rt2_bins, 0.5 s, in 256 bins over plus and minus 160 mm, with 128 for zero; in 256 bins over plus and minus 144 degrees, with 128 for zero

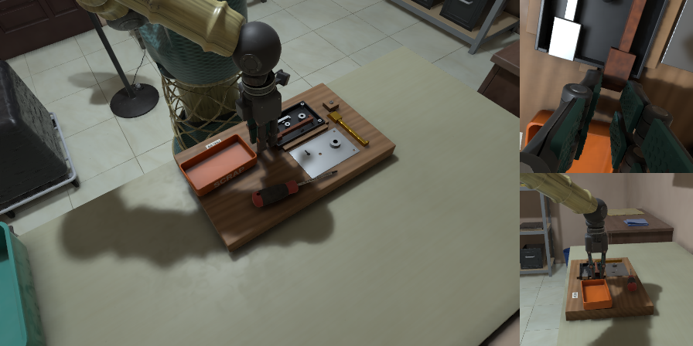R 684 -20 81, 0 1 -100, 99 16 0, 19. Base. Camera 1142 -181 640, -54 17 -82, 38 92 -6

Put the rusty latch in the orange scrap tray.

0 134 77 154 128 128 129 254 128 128 128
